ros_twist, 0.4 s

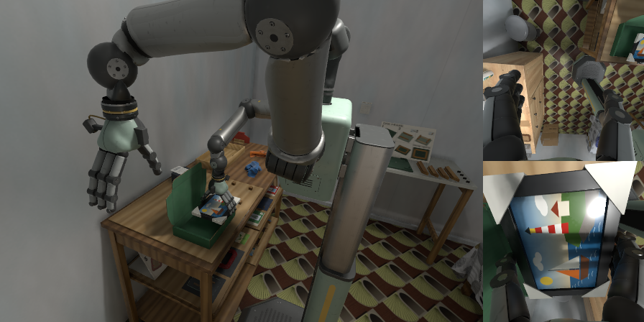R 434 -68 107, 1 0 -100, -100 0 -1, 126, tips 0 -84 140, 23 81 143, 0 81 143, -23 81 142. L 367 446 522, 0 0 -100, 0 -100 0, 126, tips 0 76 145, 23 -74 147, 0 -74 147, -23 -74 147. Base. Camera -8 762 798, 34 -84 -43, -92 -40 6

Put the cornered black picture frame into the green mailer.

right_twist: {linear: {x: 0.078, y: 0.122, z: -0.029}, angular: {x: 0.00, y: 0.00, z: 0.00}}
right_gripper: {position: 0.126}
right_thumb: {thumb_x: 0.000, thumb_y: 0.000, thumb_z: 0.000}
right_index: {index_x: 0.000, index_y: 0.000, index_z: 0.000}
right_middle: {middle_x: 0.000, middle_y: 0.000, middle_z: 0.000}
right_ring: {ring_x: 0.000, ring_y: 0.000, ring_z: 0.000}
left_twist: {linear: {x: 0.000, y: 0.002, z: -0.001}, angular: {x: 0.00, y: 0.00, z: 0.00}}
left_gripper: {position: 0.126}
left_thumb: {thumb_x: 0.000, thumb_y: 0.000, thumb_z: 0.000}
left_index: {index_x: 0.000, index_y: 0.000, index_z: 0.000}
left_middle: {middle_x: 0.000, middle_y: 0.000, middle_z: 0.000}
left_ring: {ring_x: 0.000, ring_y: 0.000, ring_z: 0.000}
cmd_vel: {linear: {x: 0.000, y: 0.000}, angular: {z: 0.000}}
